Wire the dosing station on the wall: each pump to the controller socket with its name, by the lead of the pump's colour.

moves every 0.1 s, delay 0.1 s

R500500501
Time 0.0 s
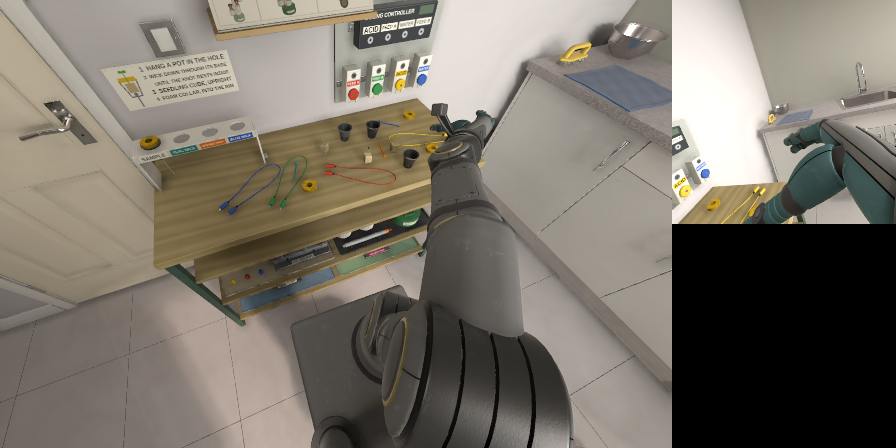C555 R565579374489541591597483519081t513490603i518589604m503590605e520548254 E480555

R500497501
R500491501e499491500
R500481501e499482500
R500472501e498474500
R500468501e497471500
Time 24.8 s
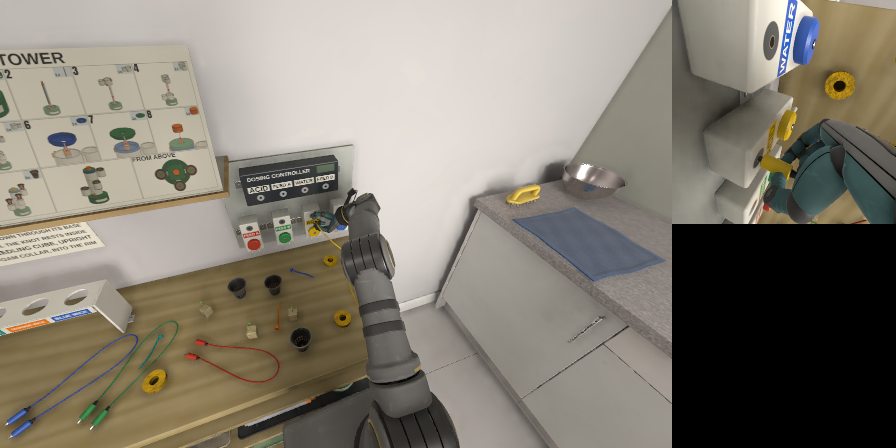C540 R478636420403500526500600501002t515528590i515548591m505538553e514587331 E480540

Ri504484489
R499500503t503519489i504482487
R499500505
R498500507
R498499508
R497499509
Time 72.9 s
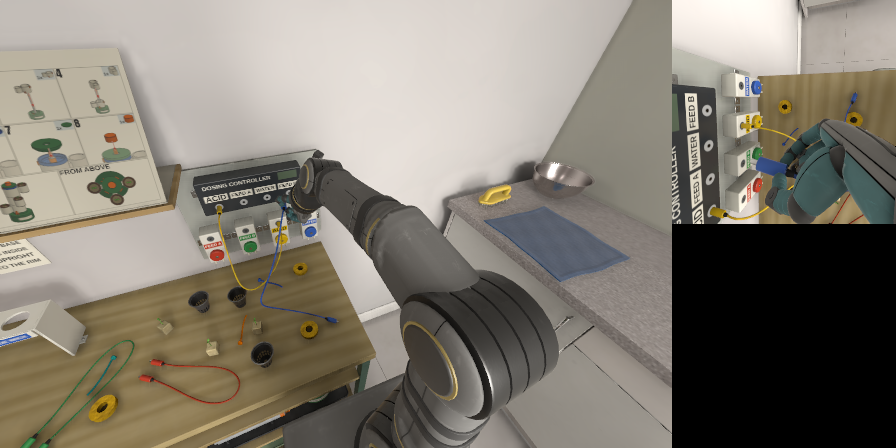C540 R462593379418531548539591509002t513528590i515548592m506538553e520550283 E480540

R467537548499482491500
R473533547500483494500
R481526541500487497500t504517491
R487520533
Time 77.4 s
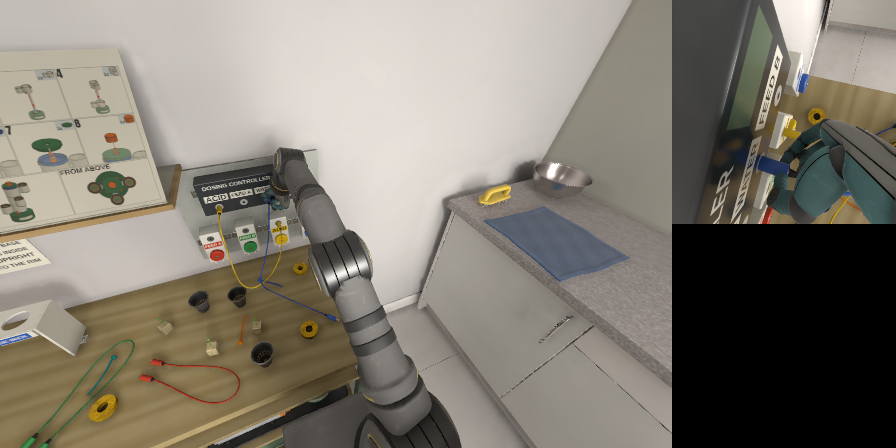C540 R446610409416545530549586511002t513529590i516548592m506538553e501574318 E480540

hold
Rt504520488
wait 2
Rt502511495i502489494
Rt501500500i500499500
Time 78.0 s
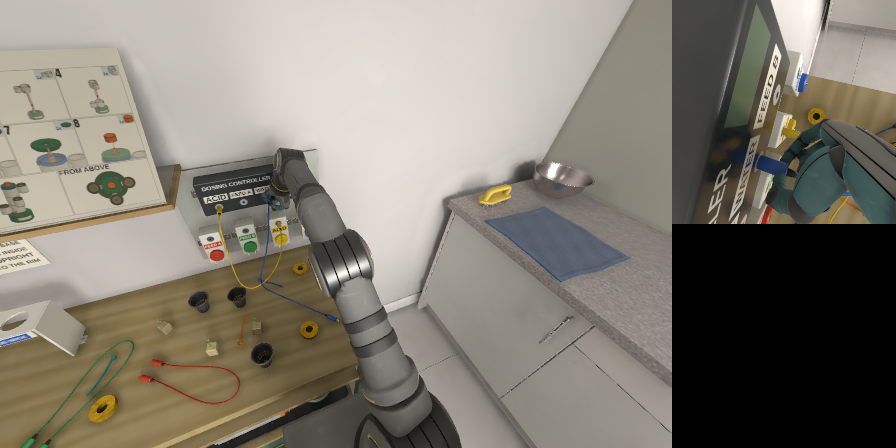C540 R446610409415545529549586511002t513529590i516548592m506538553e501573317 E480540

Rt500499500i500501500
Rt500498500i500501500
Rt500498500i500501500
Rt500497500i500502499
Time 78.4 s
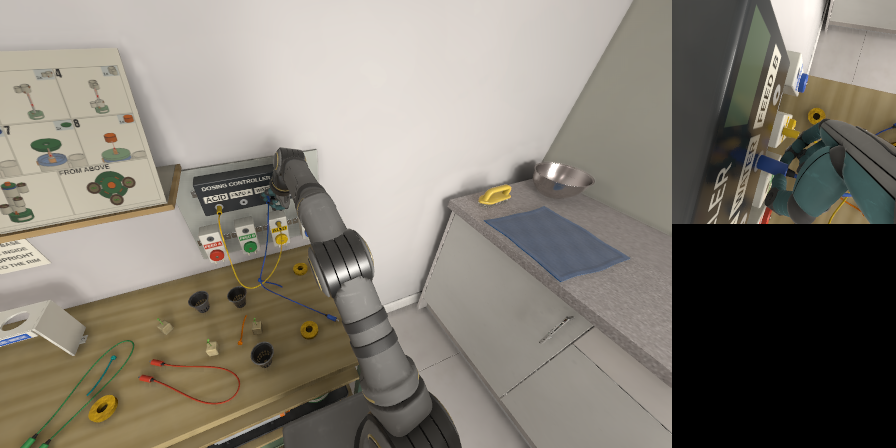C540 R446610409415545529549586511005t513526590i515551592m506538553e501573317 E480540

Rt500492501i499509499m500499504
Rt500494501i499510499m500499506
Rt501496500i499506500m500499507
Rm500500505
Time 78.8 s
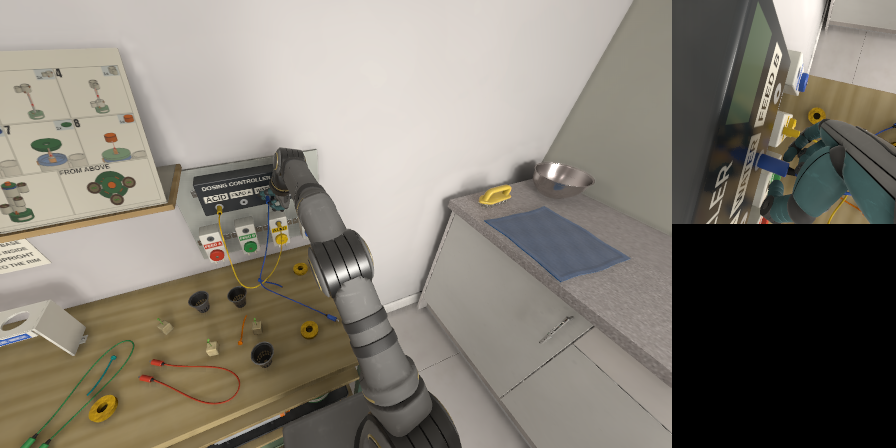C540 R446610409415545529549586511016t513520591i514560591m506536558e501574317 E480540

Ri500499500m500500504
hold
hold
hold
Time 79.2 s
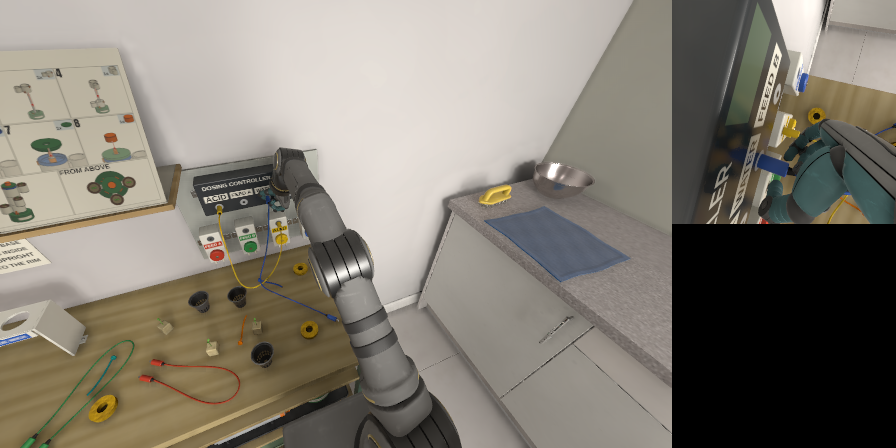C540 R446610409415545529549586511015t514520590i514559591m506536562e501573317 E480540

R504498499m499501501
R510495497
R517492492
R521491486
R522491482
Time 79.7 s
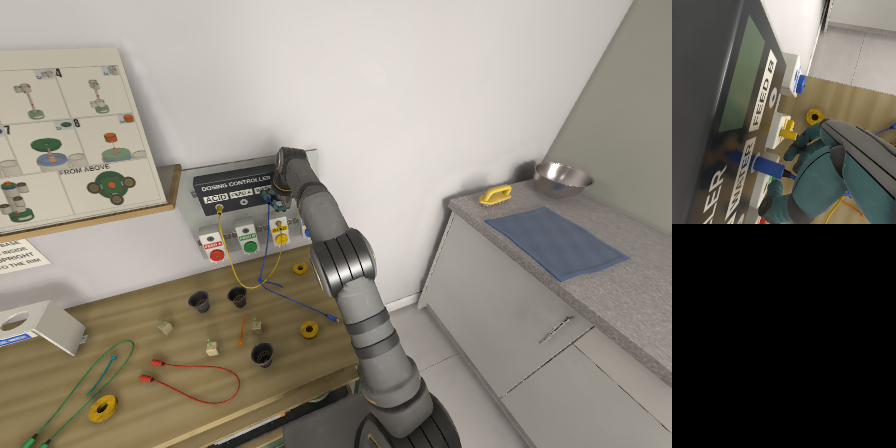C540 R449609407415545529549586511016t514520590i514559591m505537563e503569314 E480540

R520492481
R515494485
R510497491
hold
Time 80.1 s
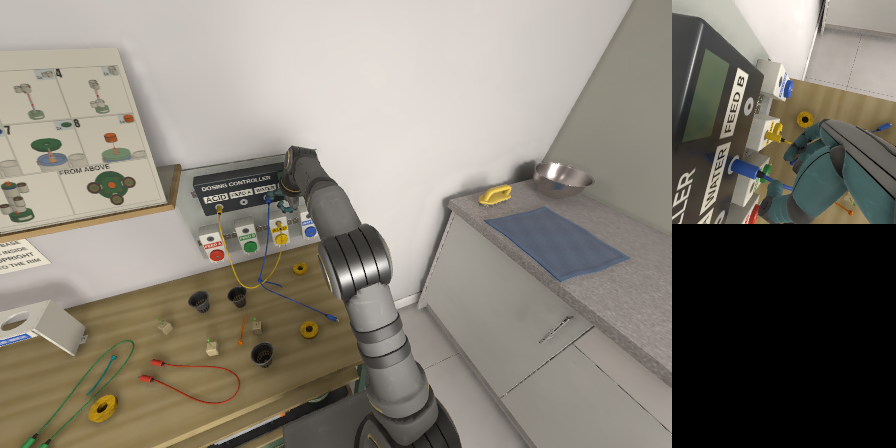C540 R454606402415544529549586511016t514520590i514559591m505537563e506563308 E480540

hold
hold
hold
R508497489
R517496477500499500500
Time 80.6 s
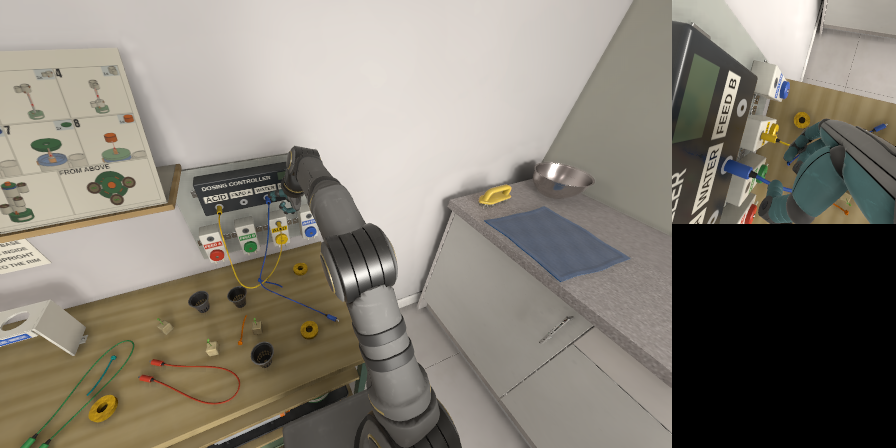C540 R455606401415545529549586511016t514520590i514559591m505537563e507563308 E480540

R526497465501493499500
R530500461503485498500
R526507468505476496500
R520513478506469495500
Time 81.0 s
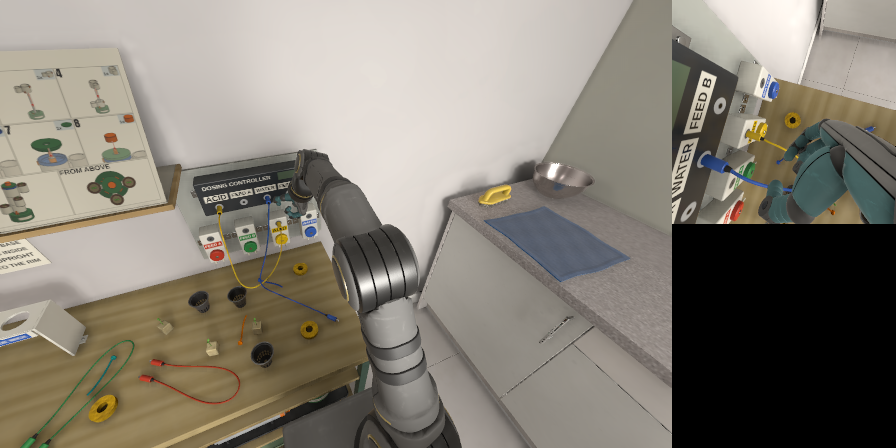C540 R462606392414545523549585517016t514520590i514559591m505537563e514555298 E480540

R514517486507465495500
R511519490508464495500
R511519491508463495500
R510519491509463495500
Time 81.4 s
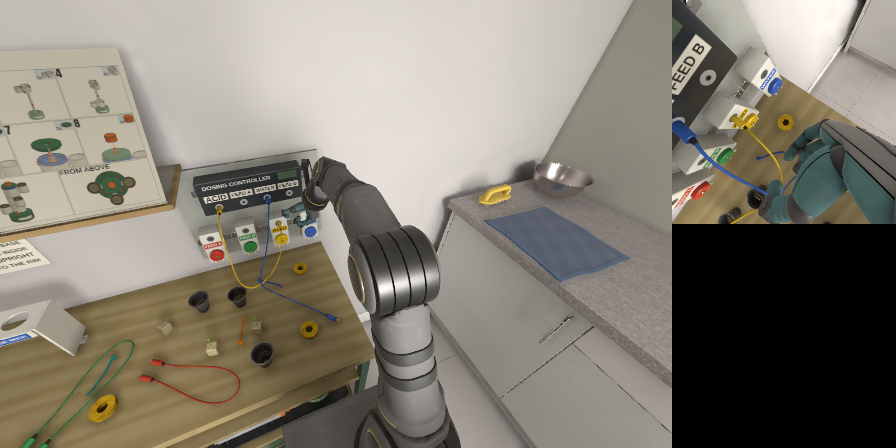C540 R467611386413549495543581541016t514520590i514559591m505537563e516556300 E480540

R510519491509462496500
R510519491509463497500
R509520491509463498500
R509520491509463499500
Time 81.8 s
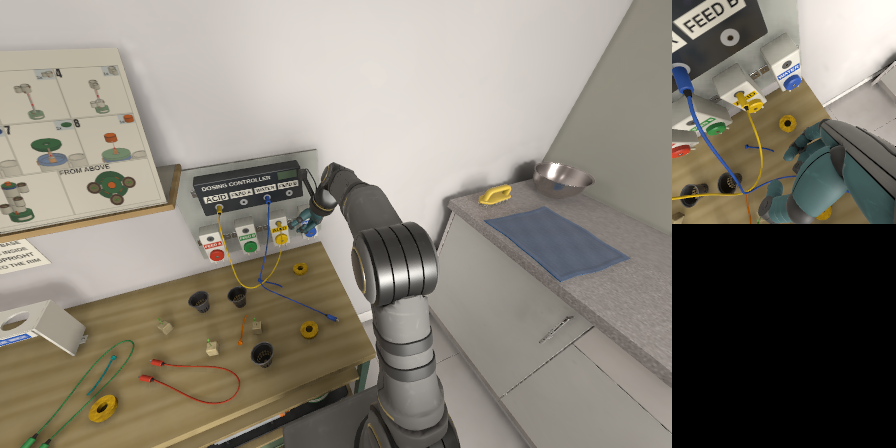C540 R470617382423555467526574562016t514520590i514559591m505537563e517558304 E480540

R509520491509462500500
R509519490510463501500
R508519490510463502500
R508519489510463503500
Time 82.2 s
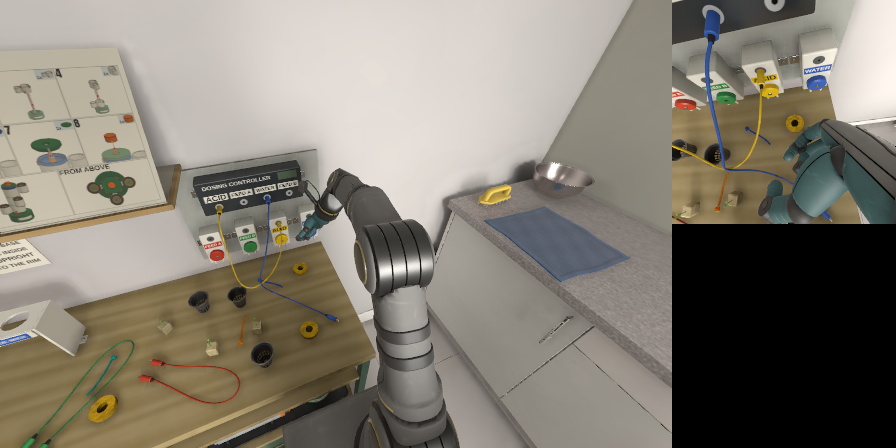C540 R473624378441559445498567574016t514520590i514559591m505537563e518560309 E480540

R508520489509463503500
R509520489509463504500
R509520489508463505500
R508519489508463506500
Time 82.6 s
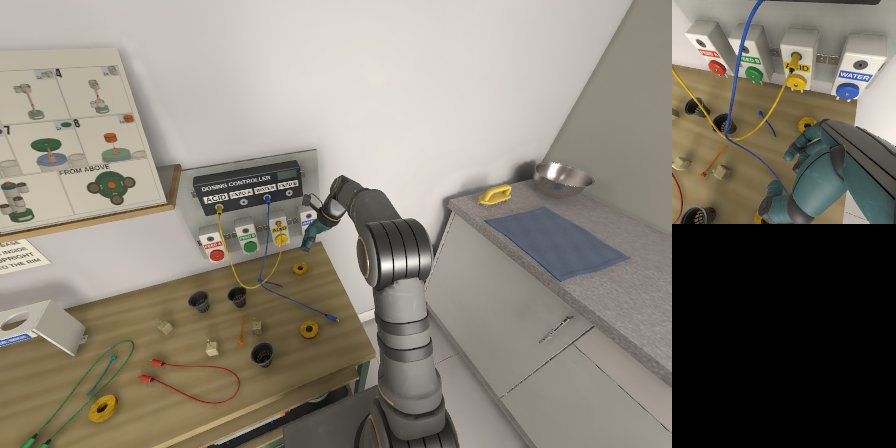C540 R477630374464564432466559574016t514520590i514559591m505537563e519564313 E480540

R508520489507463507500
R508520488506463508500
R508520488505463508500
R508520488505463509500
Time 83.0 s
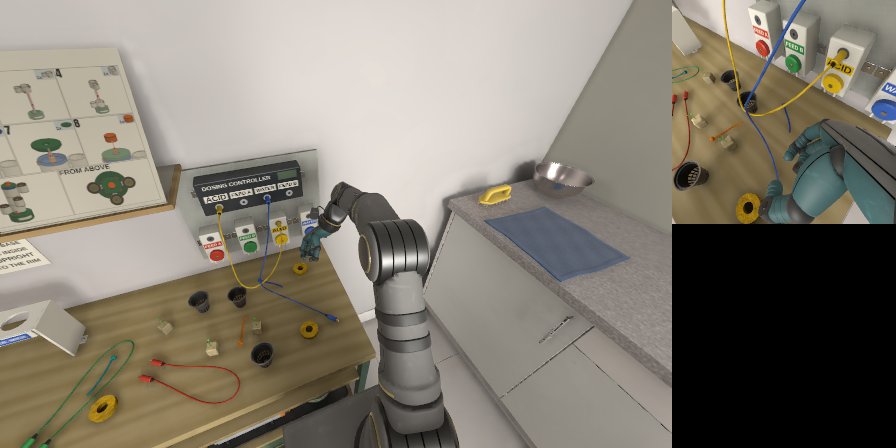C540 R480636370487568427436550558016t514520590i514559591m505537563e520568318 E480540

R508519487504463509500
R509520487503463510500
R509520486502463510500
R509520487501463510500
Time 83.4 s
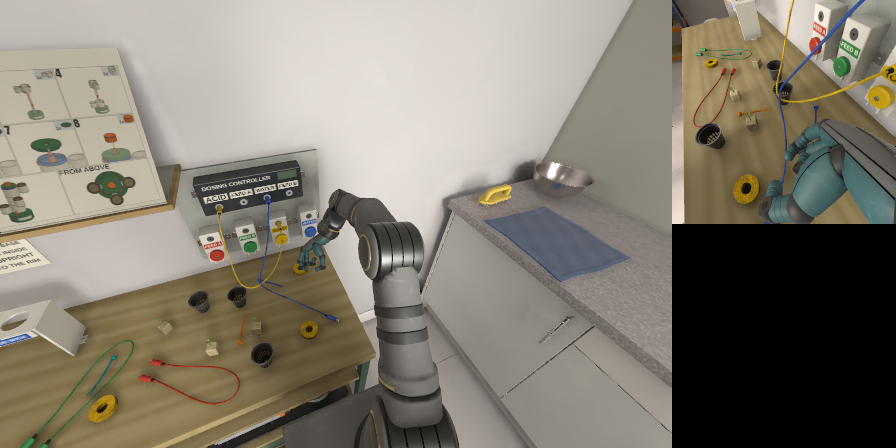C540 R483643366509570430414541529016t514520590i514559591m505537563e521573323 E480540

R509520487500463510500
R509520487499463510500
R509520486498463509500e490520512
R509520486497463509500
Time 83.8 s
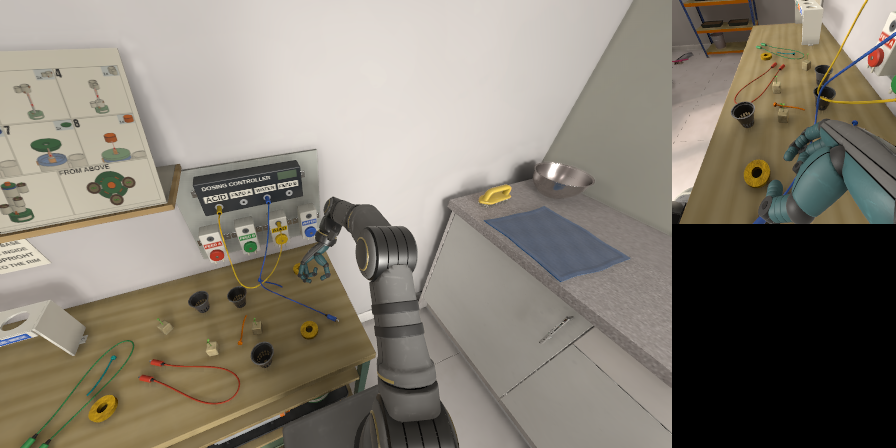C540 R486649362528573437405531493016t514520590i514559591m505537563e520580327 E480540

R508520486496463509500
R509520486495463508500
R509520486494463508500
R509520485493463507500
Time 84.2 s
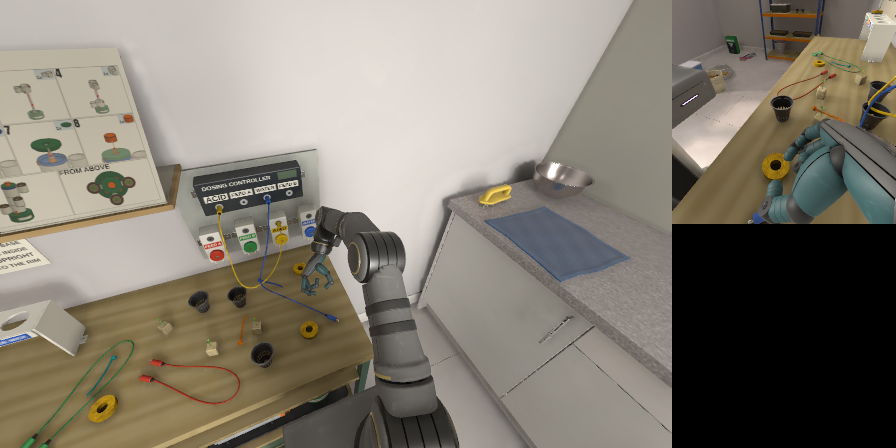C540 R490656358544574449413521455016t514520590i514559591m505537563e516586330 E480540

R509520485492463507500
R510520485492463507500
R510520486492464506500
R510519486492465506500
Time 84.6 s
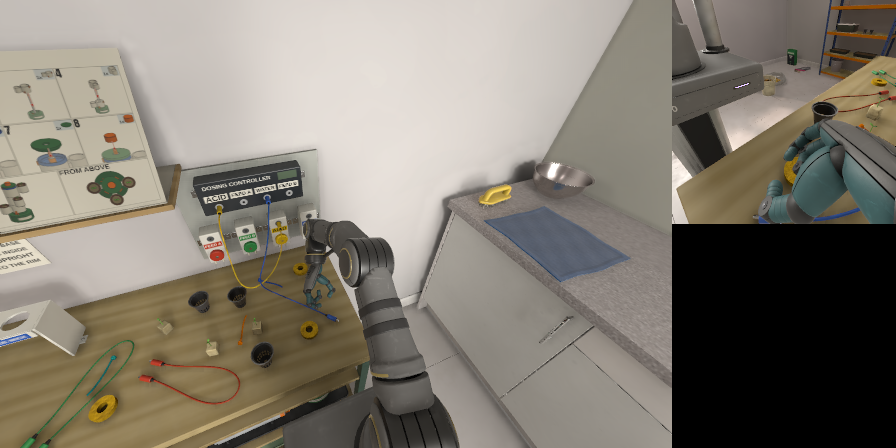C540 R493662354556574464437510423016t514520590i514559591m505537563e512590331 E480540

R508516488493470505500
R507513490495475504500
R504508494497484503500
hold
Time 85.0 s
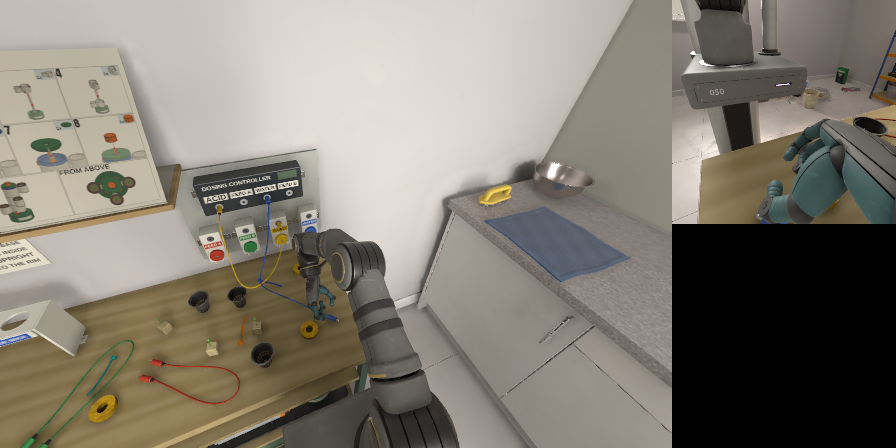C540 R496667351562575477464501407016t514520590i514559591m505537563e509592331 E480540

R501501499
hold
hold
R500508505499500500500t500502500i500498500
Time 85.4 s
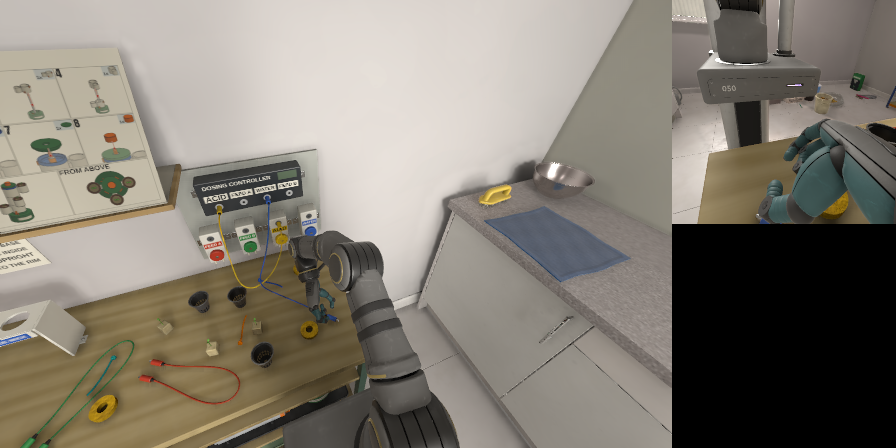C540 R496668350562576480469500405016t514520590i514559591m505537563e509592331 E480540

R500517510497499501500t500503499i500497499m501500499
R499528516495499501500t500502500i500498500
R498533519495499501500t500504499i500496499
R499533516496499501500t500500501i500500501
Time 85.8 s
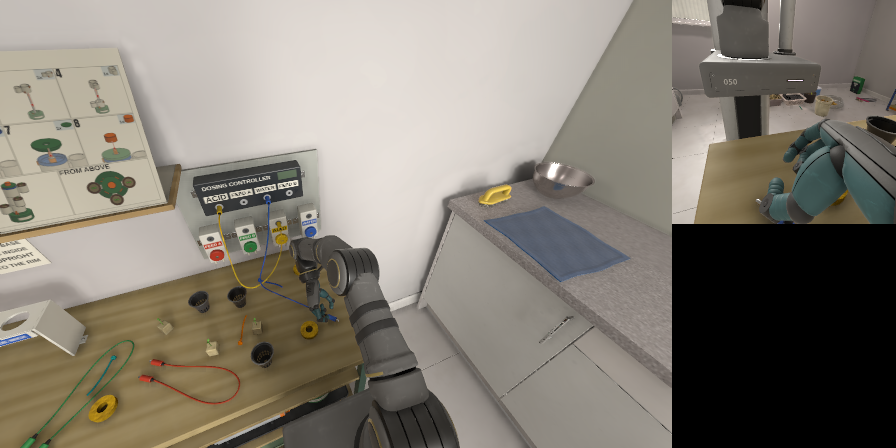C540 R495675354562575477469496405012t514522590i514556591m506537562e507602334 E480540

R501530511497499501500m500500501
R502526505
R503522502t500499500
R503515501
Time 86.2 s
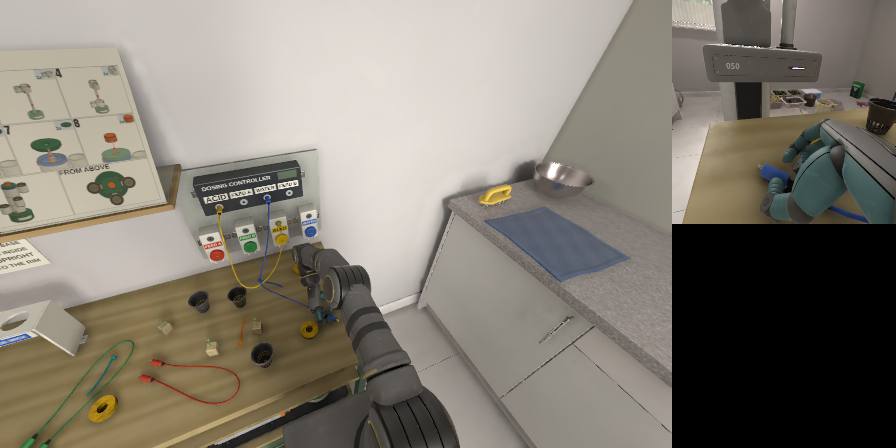C540 R496683357561575475470493405012t514522591i514557592m506537563e505614334 E480540

hold
hold
R501501500
hold
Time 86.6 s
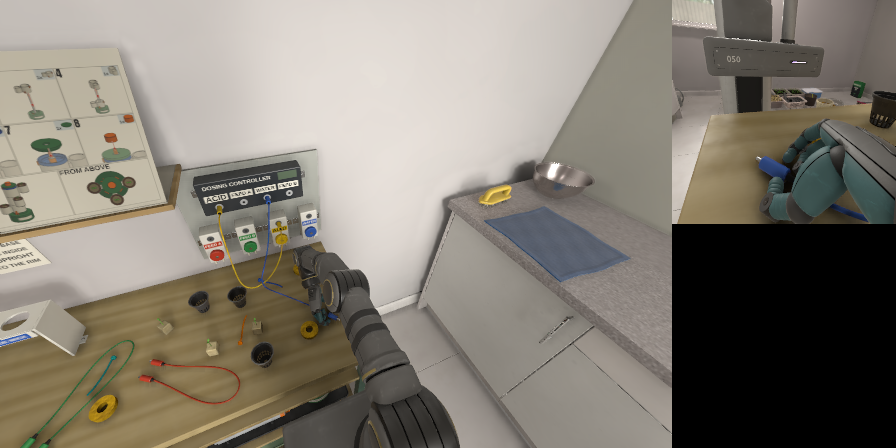C540 R496685357561575476470493405012t515522590i514557592m506537563e505616334 E480540

hold
Rt499499501
R500500498t500504501i501495500
R500499495
R499499494i501495500
Rt499503500i500495500
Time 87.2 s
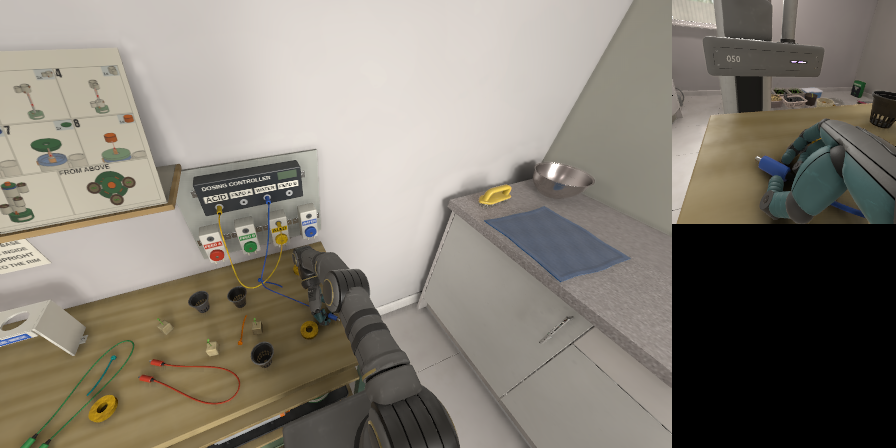C540 R496685356561575476470494405007t515525591i515553592m506537563e505614334 E480540

Ri500495500
R500499499t499498500i500499500
Rt500502498i501497497m500500499
Rt501507496i502493495m500500497
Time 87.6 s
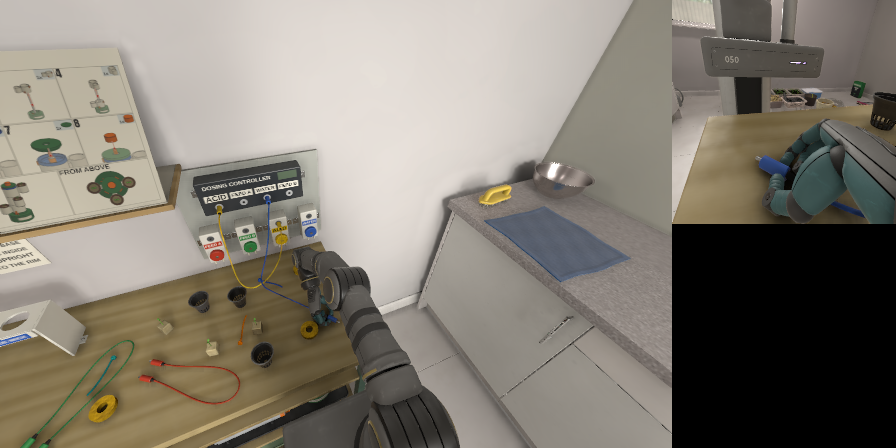C540 R495685356561575476470493405006t515525591i515550592m506537563e505614334 E480540

Rt501509496i501492496
Rt501506498i501495498m500500497
Rt501507498i501494498m500500497
Ri501493497
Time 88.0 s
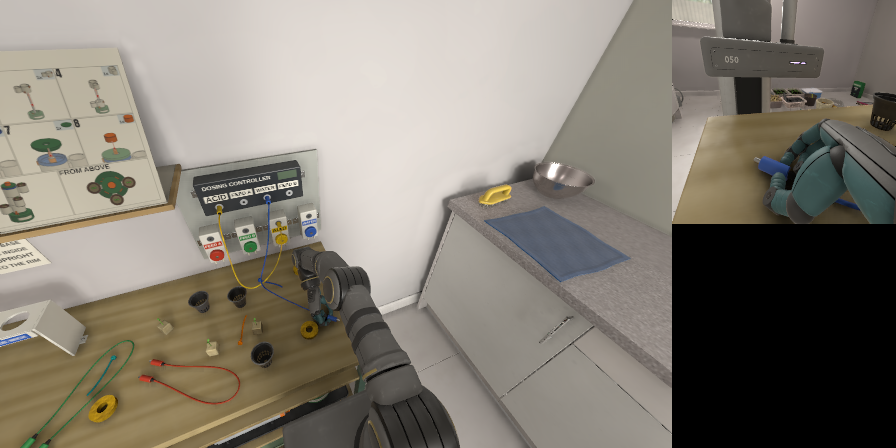C540 R495685355561575476470493405003t515527590i516549591m506537559e505614334 E480540

Rt500504499i500495498m500500497
hold
Rm500500498
R501493500500501500500t501506497i501493496m500500498
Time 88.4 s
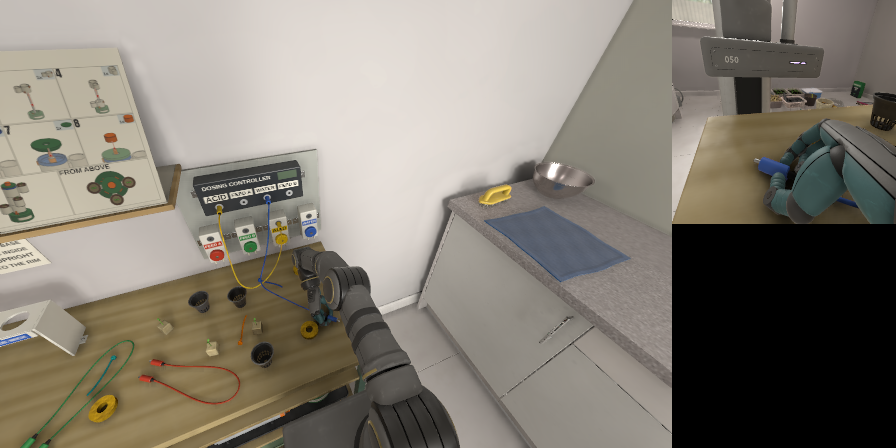C540 R495685355561575476470493405003t514527590i515549592m506537556e505614334 E480540

R501482500500503500500t501507497i501492496m500500498
R501468499501508500500t502509497i502491496m500500498
R501455499503515499500
R501448499505523498500
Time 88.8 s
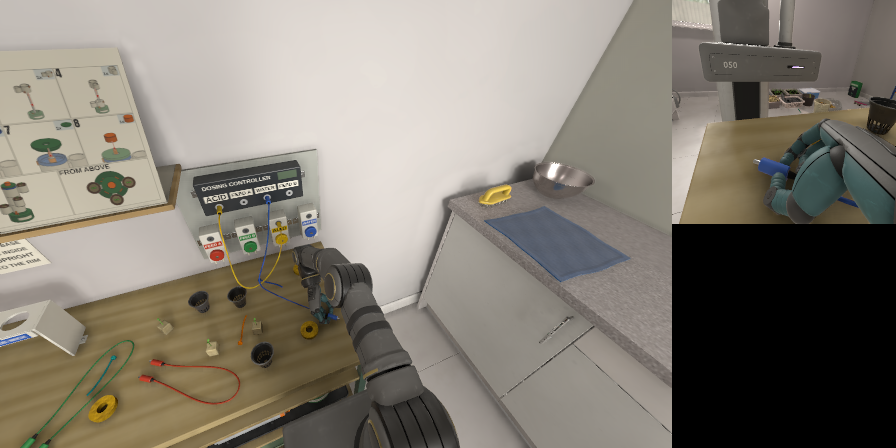C540 R496679355560575473466494406003t515527590i516548592m506537554e508606334 E480540

R502447500506530497500
R502450500507535496500t501509496i501490494m500501499
R502455501507537496500t501511495i501488493
R501459502506538495500t501510495i501489493
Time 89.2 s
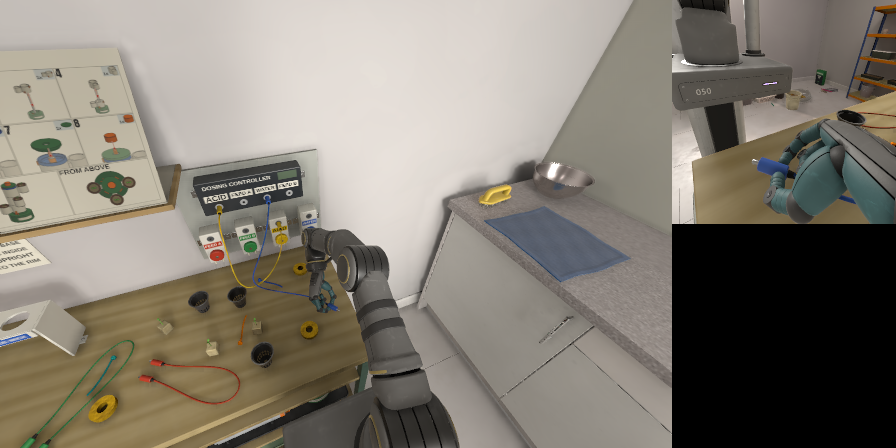C540 R495664355552576461439502421003t515527590i516548592m506538553e516591333 E480540

R501463503506538494500t502508496i501491494
R501467504505538494500
R501470505505538493500
R500472506504538493500
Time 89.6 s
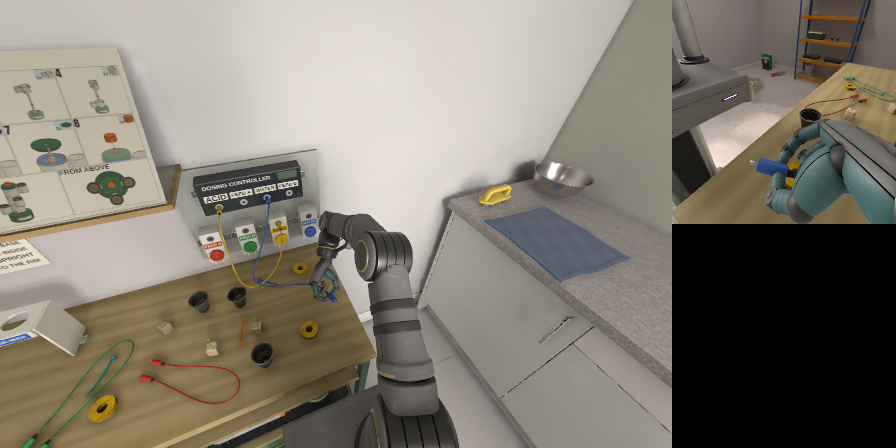C540 R495652355538576448413511452003t515527590i518548592m506538552e523580328 E480540

R500474507503538492500
R500476508503538492500
R500477509502538491500
R499479509501537491500
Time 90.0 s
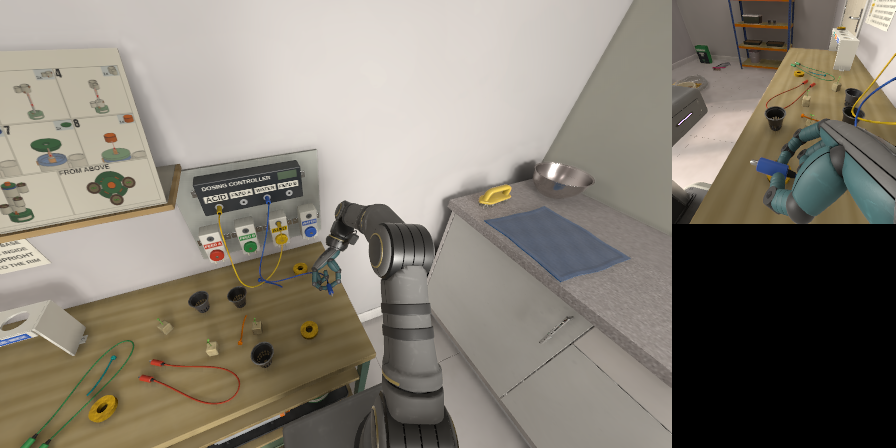C540 R494644357521576439402520491003t515527590i518548592m506538552e527571321 E480540

R500480510500537491500
R499482511499537491500
R499483511498537491500
R499485512497538491500
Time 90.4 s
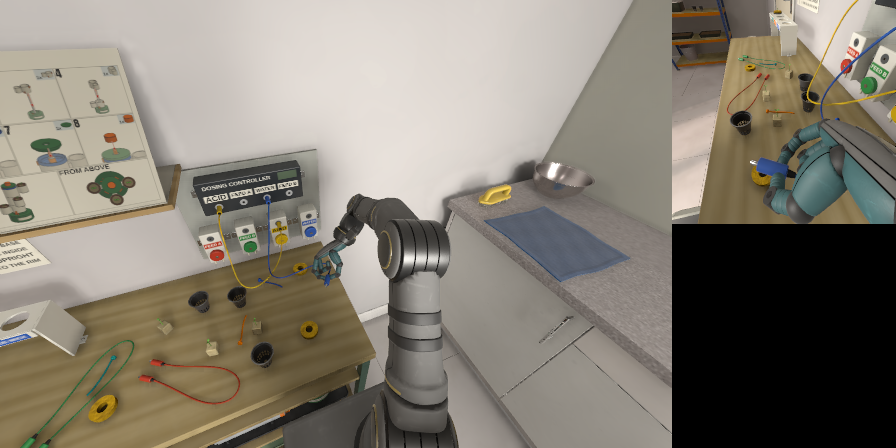C540 R493638360503575434409530530003t515527590i518548592m506538552e528564314 E480540

R499486513497537491500
R498487514496537492500t503508497
R498488515495537492500
R498490515493537493500
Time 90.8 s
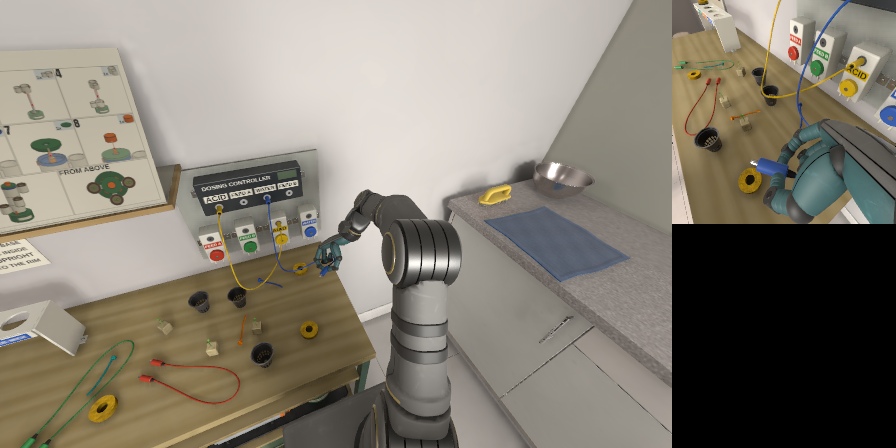C540 R492634364483573434431539561004t515527590i518548592m506538552e527560308 E480540

R498491516492538493500
R497492517492537494500
R497493518491537494500
R497494518491537495500t503510496i500489493
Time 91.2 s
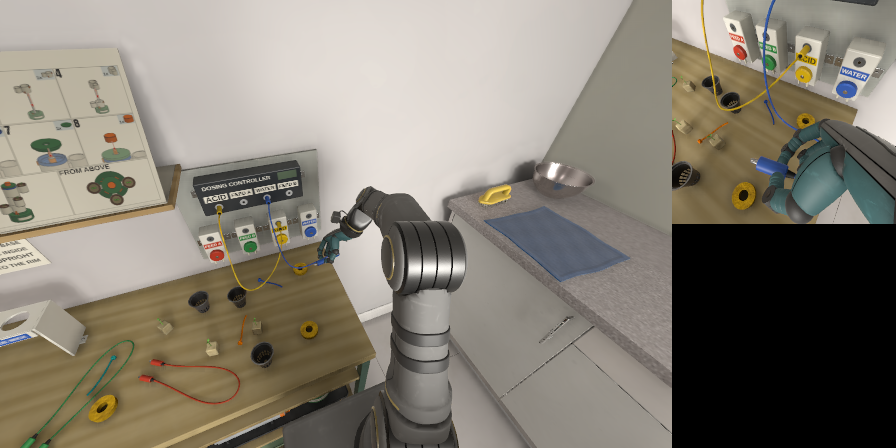C540 R491631369463570439463549579004t516527590i518548592m506538552e526557305 E480540

R497495519490537496500
R497496520489537498500t502511495
R497497521489537499500t502513494i503488492
R496499522489537500500t501514493i503486491
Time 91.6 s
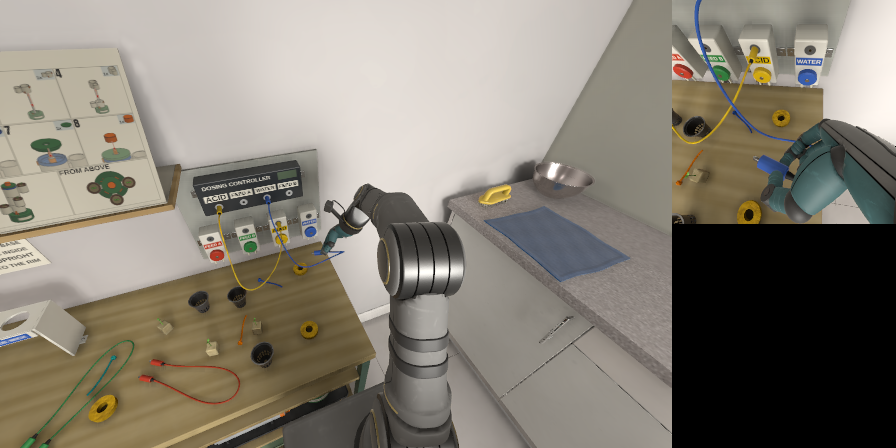C540 R489629375443565450497559581003t517527590i515548592m506538552e524557304 E480540

R496501523489537501500t501516492i503485489
R495502524489537503500t501518491i504483488
R495503525489537504500
R494504526489537506500i504483487
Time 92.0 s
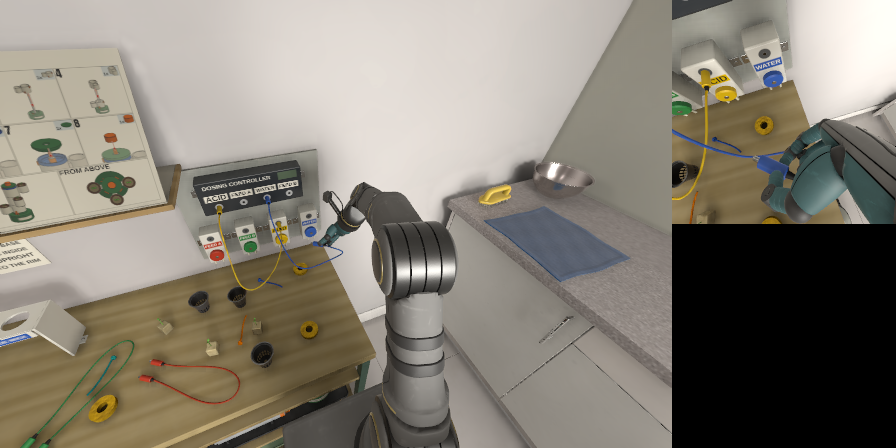C540 R487629383426559469526568568003t517528590i515548592m506538552e522558305 E480540

R495506527489537507500
R494508529490537508500
R494510532491537509500
R492512534492536510500
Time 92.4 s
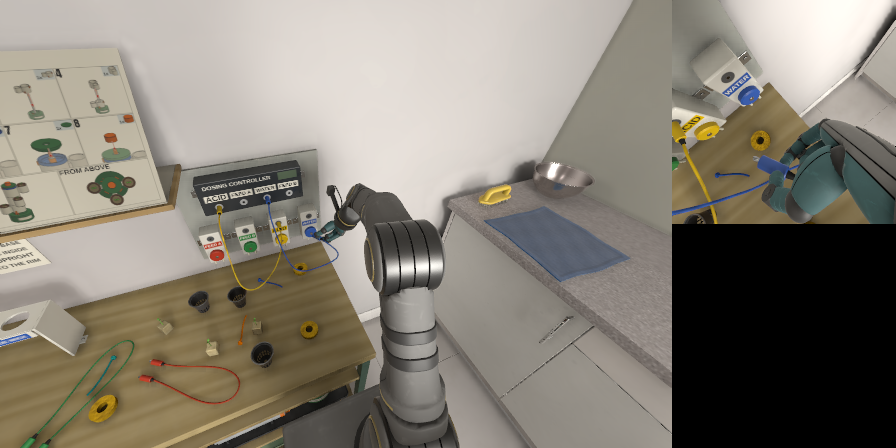C540 R485631392414551494543578545003t517528590i515548592m506538552e520560308 E480540

R491515537493534510500
R490517536495528509500
R490517534497521507500
R492513526498513504500
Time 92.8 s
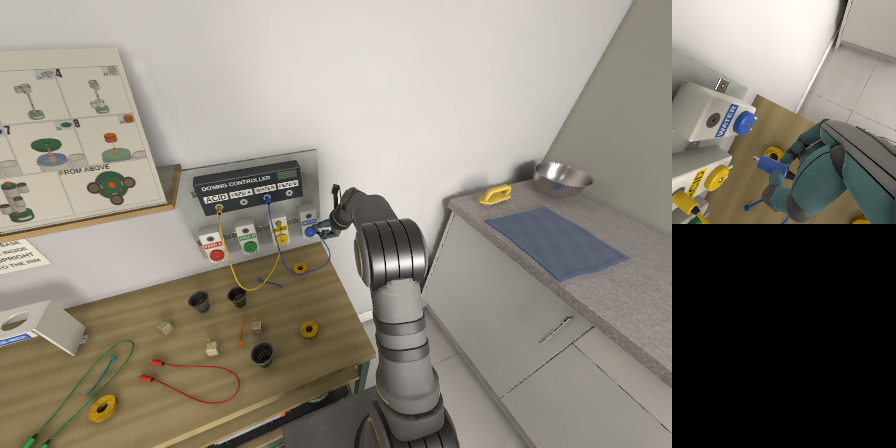C540 R482635404412543521547585523003t517528590i515548592m506538552e517565314 E480540

R495508516
hold
Rt501513493i503486490
Rt500508496i502490493m500500499
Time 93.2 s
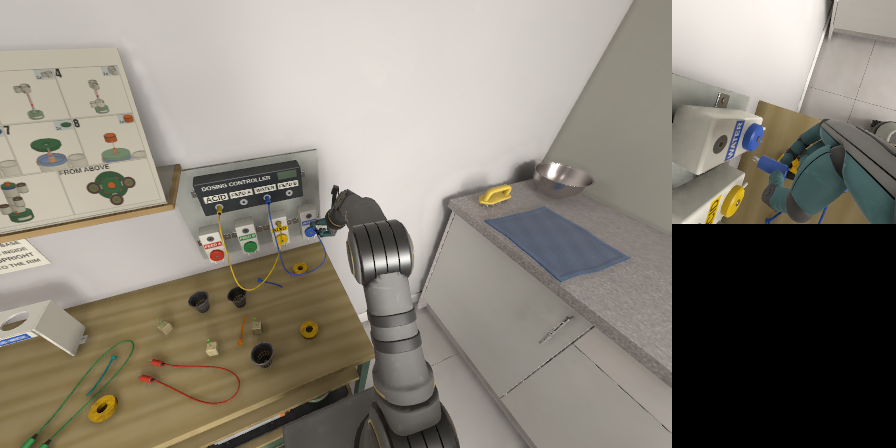C540 R480638410413541528547587518003t517528590i515548592m506538552e515568317 E480540

Rt500507497i502491494
hold
Rm500500501
R499499504501500500500
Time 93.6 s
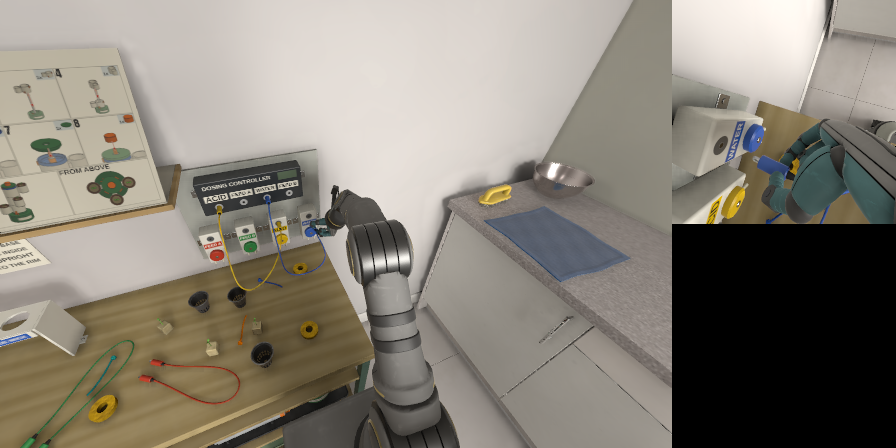C540 R480638410413541528547587518003t516527590i515548592m506538552e515568317 E480540

R496499512502501501500
R493499519502502501500
R491498523502502501500
R492499521502502501500
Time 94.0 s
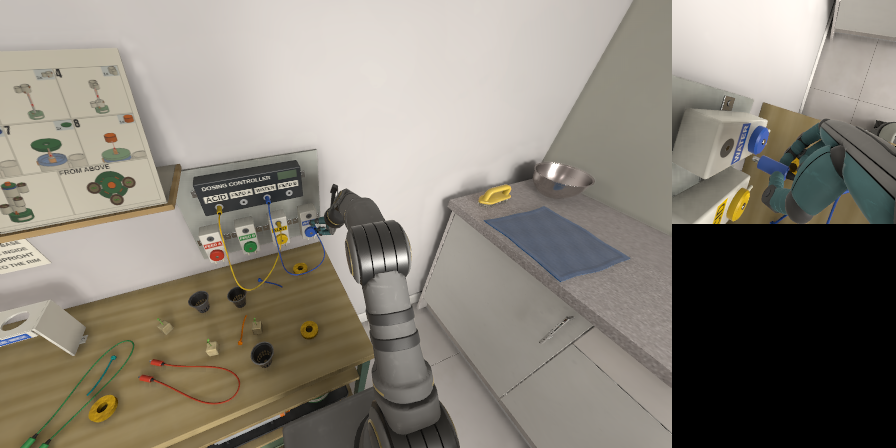C540 R479638413413540529546587519003t516527590i515548592m506538553e514570319 E480540

R494499516t500509497i502490494
R496499511t500508497i502491494
R497499508
R498499506
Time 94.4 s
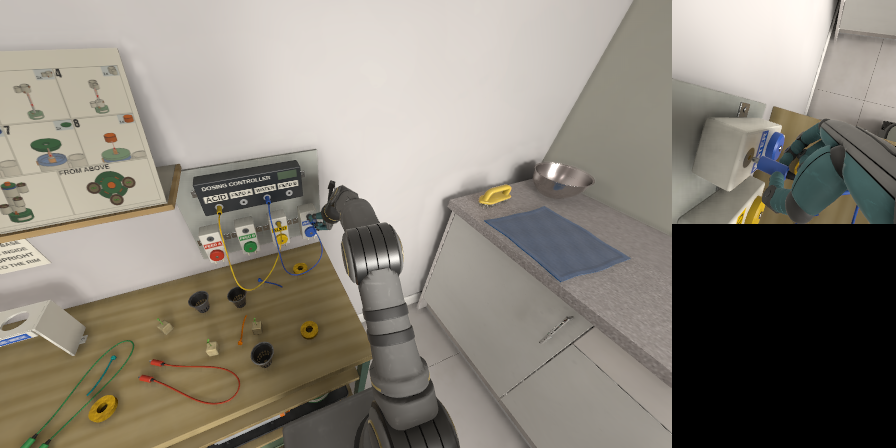C540 R477638418413539531546587520003t516527591i516548592m506538553e513574322 E480540

R498500505
hold
Rt502509496i501489493
Rt503511496i501487492
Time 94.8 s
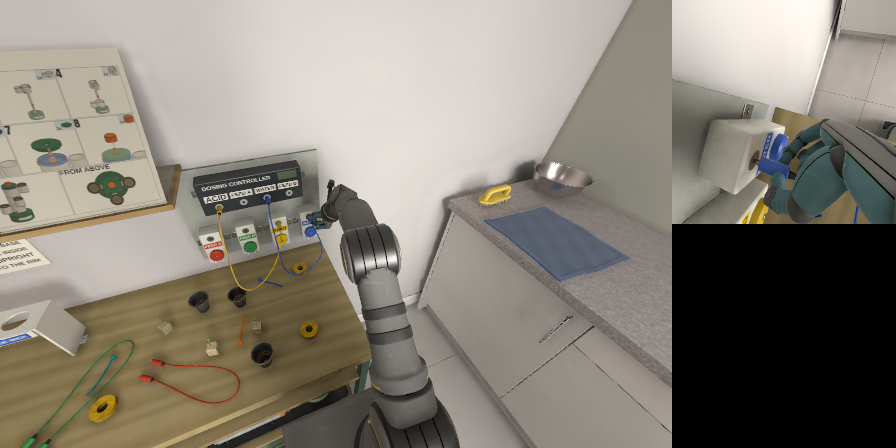C540 R476638420413539531546587520003t514527590i517548592m506538553e513575323 E480540

Rt503513494i502486490
Rt503515493i502484489
Rt504517492i503483488
R499499502t504517491i504483487
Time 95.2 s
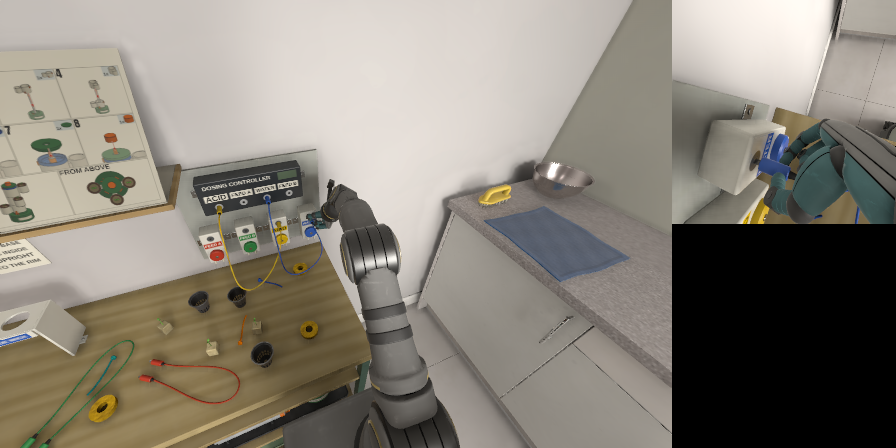C540 R476638420413539531546587520003t514527590i516548592m506538553e513575323 E480540

hold
hold
hold
hold
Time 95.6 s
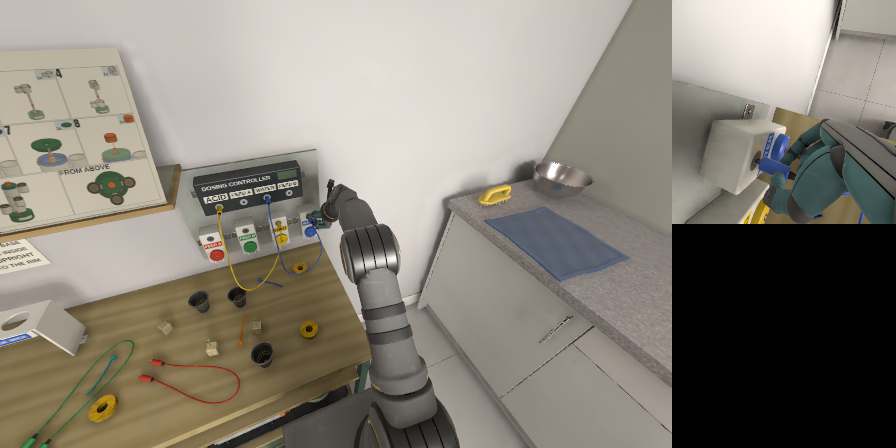C540 R476638420413539531546587520003t515527590i515548592m506538553e513575323 E480540

R499500503
R498500505t504519490i505481486
R497500507t504520489i505481485
R496500509
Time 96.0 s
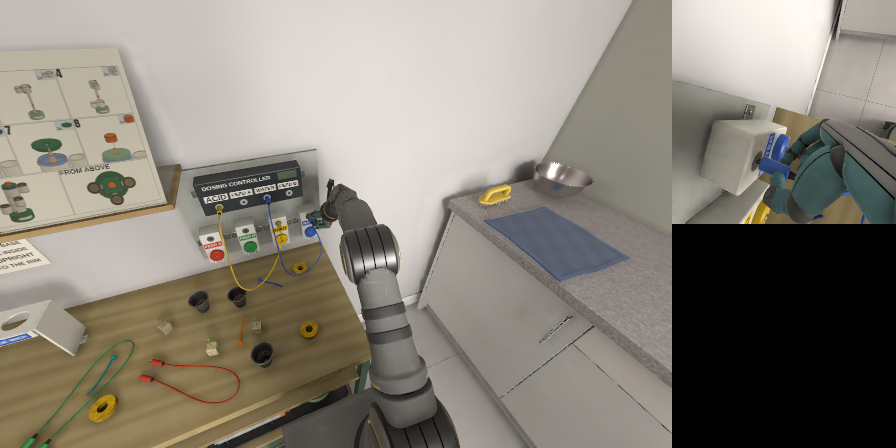C540 R476638421413539531546587520003t515527590i515548591m506538553e513576324 E480540

R496499510
R496499510
R497500507
Rt502520488i504481486
